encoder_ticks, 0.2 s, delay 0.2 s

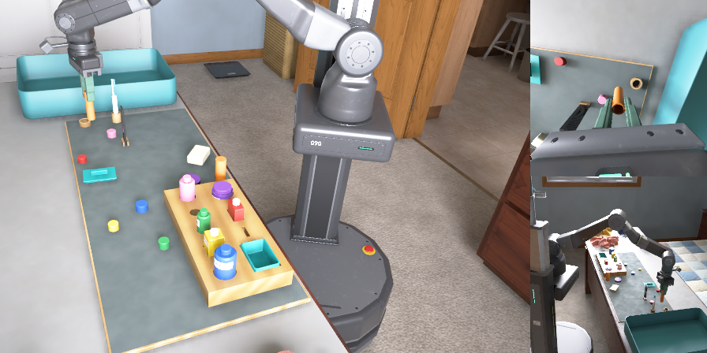R joints 83 68 44 0 68 -35, 79 -703 835, 0 0 -100, -74 -67 0, 20. Torso joints 457. Base. Camera 1246 -162 1400, -83 -3 -55, -8 99 8
2993,2827,2545,2047,2816,1650,20,457,0,0,2048

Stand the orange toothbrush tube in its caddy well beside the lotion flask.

2915,2719,2740,2050,2732,1673,16,457,0,0,2048
